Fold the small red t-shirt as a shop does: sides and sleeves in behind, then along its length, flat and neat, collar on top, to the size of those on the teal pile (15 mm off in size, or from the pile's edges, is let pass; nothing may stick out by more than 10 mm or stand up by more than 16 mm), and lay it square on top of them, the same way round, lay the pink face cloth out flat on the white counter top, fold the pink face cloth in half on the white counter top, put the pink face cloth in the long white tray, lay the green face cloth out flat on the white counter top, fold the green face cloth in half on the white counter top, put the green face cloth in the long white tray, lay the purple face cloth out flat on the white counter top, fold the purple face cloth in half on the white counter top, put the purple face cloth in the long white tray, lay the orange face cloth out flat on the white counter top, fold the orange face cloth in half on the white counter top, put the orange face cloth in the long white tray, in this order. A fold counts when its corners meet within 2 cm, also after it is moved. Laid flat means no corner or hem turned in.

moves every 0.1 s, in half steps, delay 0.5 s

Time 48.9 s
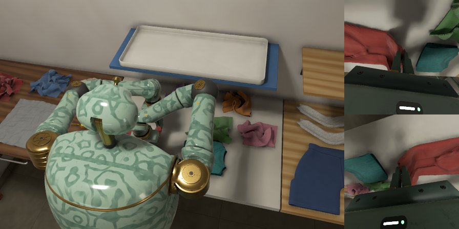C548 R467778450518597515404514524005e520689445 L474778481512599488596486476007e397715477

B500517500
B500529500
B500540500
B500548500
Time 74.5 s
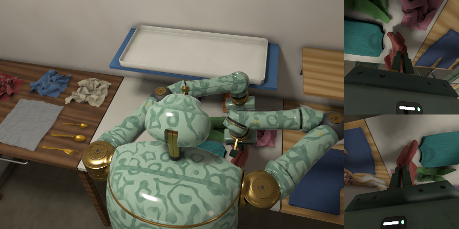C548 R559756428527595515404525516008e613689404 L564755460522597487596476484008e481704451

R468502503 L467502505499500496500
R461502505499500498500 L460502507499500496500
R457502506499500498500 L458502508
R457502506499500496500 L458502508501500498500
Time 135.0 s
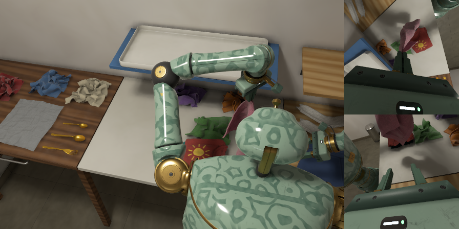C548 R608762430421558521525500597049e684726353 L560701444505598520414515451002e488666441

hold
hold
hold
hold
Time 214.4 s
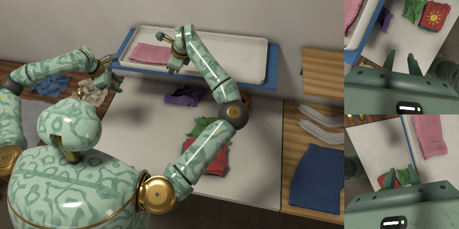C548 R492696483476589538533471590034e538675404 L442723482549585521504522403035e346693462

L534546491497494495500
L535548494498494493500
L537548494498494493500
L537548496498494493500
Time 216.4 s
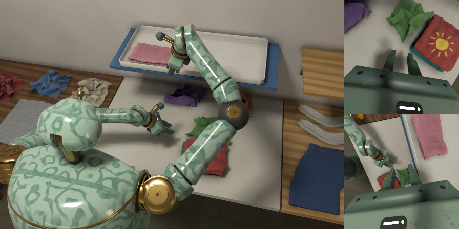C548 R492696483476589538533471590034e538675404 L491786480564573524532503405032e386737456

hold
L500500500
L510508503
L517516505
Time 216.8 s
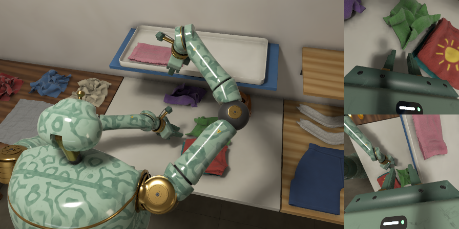C548 R492696483476589538533471590034e538675404 L499794483566571525535500406032e394740452

L525524506
L529528509
L527528506
L522522504
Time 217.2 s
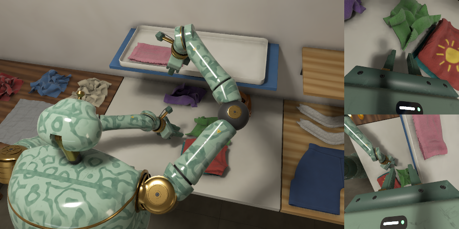C548 R492696483476589538533471590034e538675404 L499794483566571525535500406032e395740451

L511512503500500500500
hold
hold
L500498500500500500484
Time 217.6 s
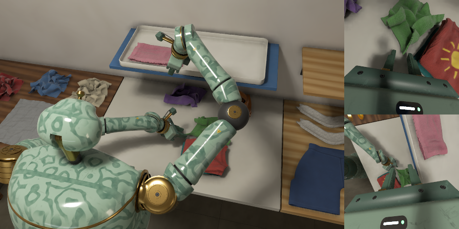C548 R492696483476589538533471590034e538675404 L505799485566571525535500406032e404740446

hold
hold
hold
hold
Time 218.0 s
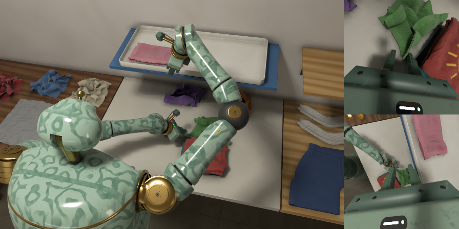C548 R492696483476589538533471590034e538675404 L507801485566571525535500406032e407741443

L499500498
hold
hold
hold
hold
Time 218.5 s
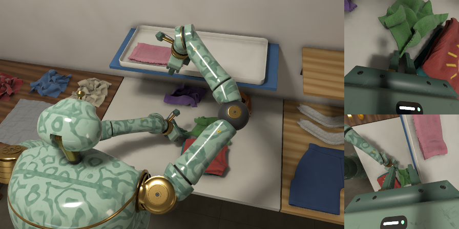C548 R492696483476589538533471590034e538675404 L507801486566571525535500406016e408740443

L500498500
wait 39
L498500499500500500492
L498500499500500500492
L501498498500500500495
L501498498
hold
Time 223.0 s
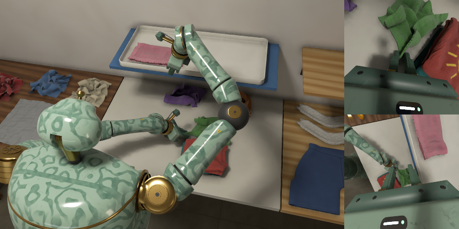C548 R492696483476589538533471590034e538675404 L507801485566571525535500406016e407740443

hold
hold
hold
hold
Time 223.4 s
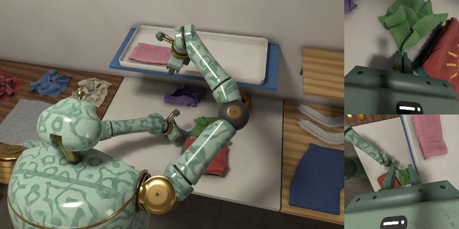C548 R492696483476589538533471590034e538675404 L507801485566571525535500406003e407740443

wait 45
L487490509501502502500
L473480515501504504500
L461474520500504506500e458484535
L456474520500506506500e456482537
L453472519502508507500e452482536
L448468520502508507500
L442464520502506507500
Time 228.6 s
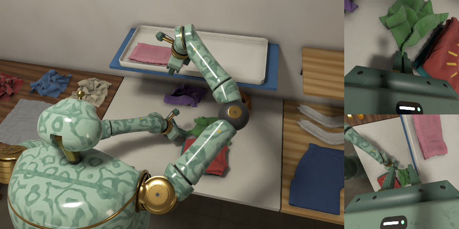C548 R492696483476589538533471590034e538675404 L504800487565572524534501406003e404740446

L438464519502506509500
L435460516502508509500
R501500496 L433456515502510509500
R505504489499498504500 L430452512502510509500
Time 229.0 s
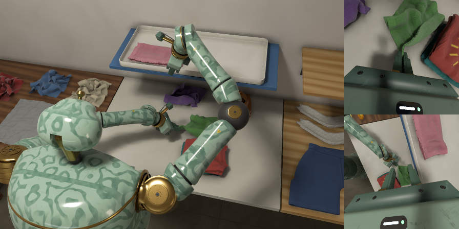C548 R492696483476589538533471590034e538675404 L494794491563575522529504404003e394736453

R510510480500498508503 L426450509501510511500
R514514473499498510500 L427446505503510511500e435456520
R515518469498496512500 L426442503503510511500e437452517
R514520469498496514500 L428440497503510511500e438452511
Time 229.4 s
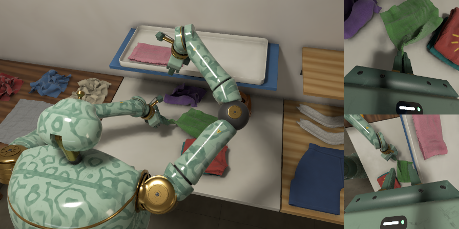C548 R492696483476589538533471590034e538675404 L481786495559578520524507403003e381731459

R514522469500496515500 L429436493501510511500
R514526469499496516500 L434434489501510511500
R514530469497496516503 L438432485501510511500
R512534468497494516500 L443428481503510511500
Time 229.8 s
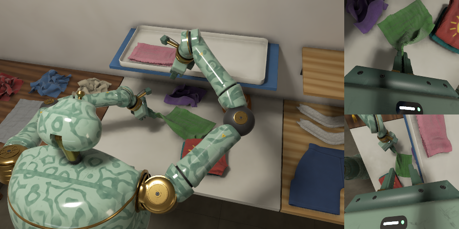C548 R495699478469588537533474591037e543679400 L465776496554582518517510402003e367723463

R510534467499494518505 L446426478502510513500
R508536467499494518500 L452424473500510513500
R507540469499494518500 L459424471501510511500
R504544472497494518500 L464424468503510511500
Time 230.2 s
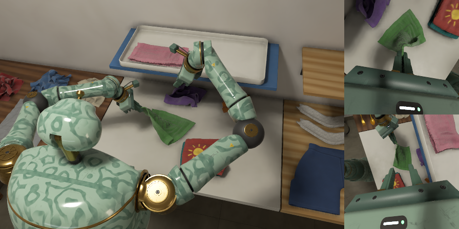C548 R498704472458584535534478592037e550687393 L451762494549586516509512401003e355714464

R502544473496494520503 L470424468503510511500
R499546475498494520500 L477424466501510511500
R497548476499496518500 L483424466501510511500
R494550477499496518500 L487426467501508511500
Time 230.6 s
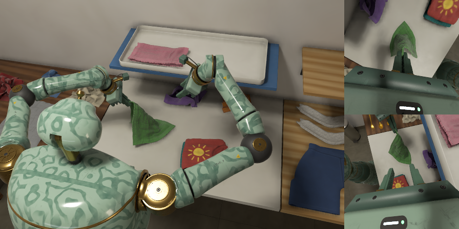C548 R499712466446578532532483593042e555695385 L441747489543589514502515401003e347703463

R491550481499494518500 L490428470501508511500
R491550483497494518500 L494432471502508509500
R489548486497496516500 L497434474502508509500
R487548488499496516500 L499438477502508509500
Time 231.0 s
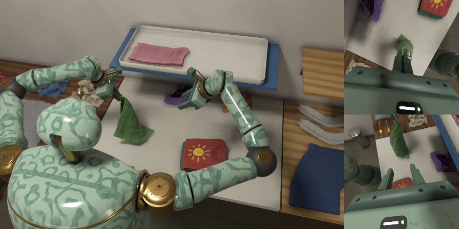C548 R499722460435570529531489595045e558702378 L435732483537592513494516402003e345692461

R487546488500496515500 L500440479502508509500
R486544490498496514500 L503446484502508507500
R486542492498496512500 L503450489500506506500
R485540493498496512500 L503454490500506506500
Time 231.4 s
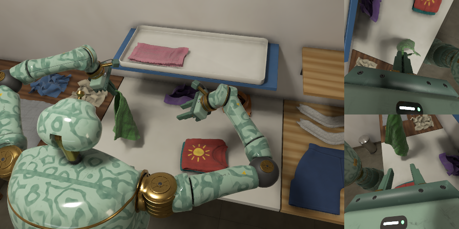C548 R498733457426562526529495596045e559708374 L434718477531594512487517402003e346681459

R487534494499496510500 L502460492500506506500
R493520496 L502476494
L501490498
R498500499500500500500
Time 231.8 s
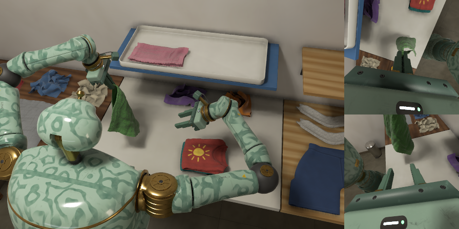C548 R495742455419554523526498596045e559713372 L434706474527596512482517403003e350673457

hold
hold
hold
hold
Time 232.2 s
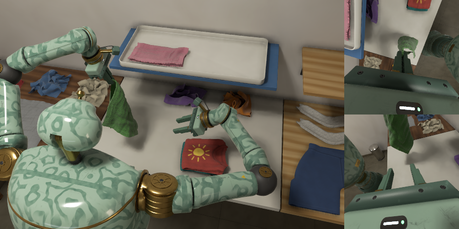C548 R493747454416550521525500597045e559716372 L435701473524596511479516404003e353669455

hold
hold
hold
hold
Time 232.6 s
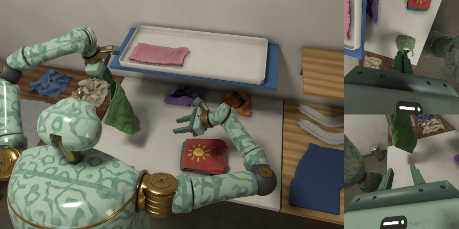C548 R493747454416550521525500597045e559716372 L435701473524596511479516404003e353669455

hold
hold
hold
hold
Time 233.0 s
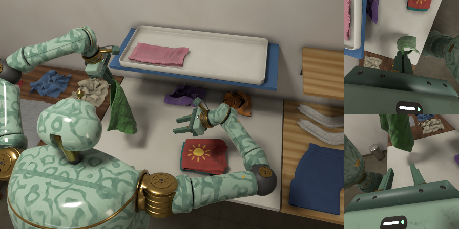C548 R493747454416550521525500597045e559716372 L435701473524596511479516404003e353669455

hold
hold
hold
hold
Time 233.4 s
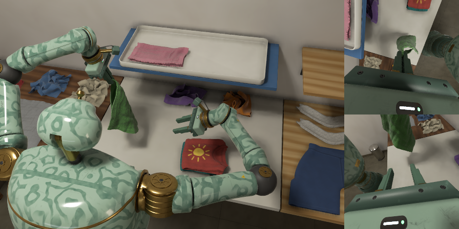C548 R493747454416550521525500597045e559716372 L435701473524596511479516404003e353669455

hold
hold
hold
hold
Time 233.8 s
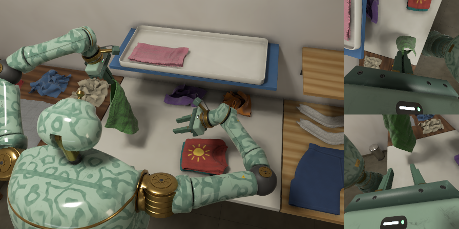C548 R493747454416550521525500597045e559716372 L435701473524596511479516404003e353669455

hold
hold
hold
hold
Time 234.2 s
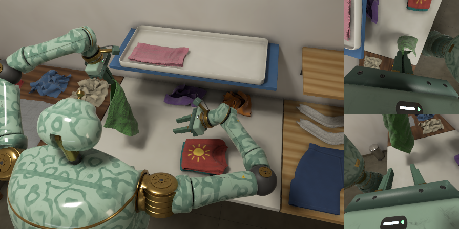C548 R493747454416550521525500597045e559716372 L435701473524596511479516404003e353669455

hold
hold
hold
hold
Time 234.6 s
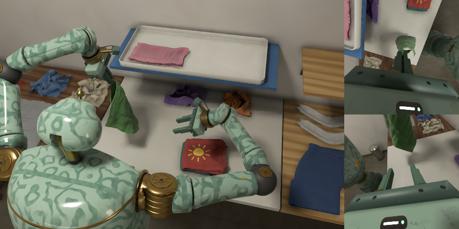C548 R493747454416550521525500597045e559716372 L435701473524596511479516404003e353669455

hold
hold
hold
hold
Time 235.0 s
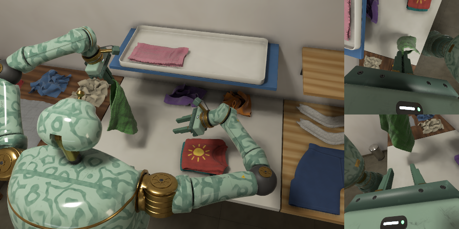C548 R493747454416550521525500597045e559716372 L435701473524596511479516404003e353669455

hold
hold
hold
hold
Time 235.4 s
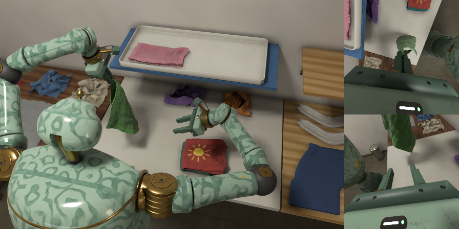C548 R493747454416550521525500597045e559716372 L435701473524596511479516404003e353669455

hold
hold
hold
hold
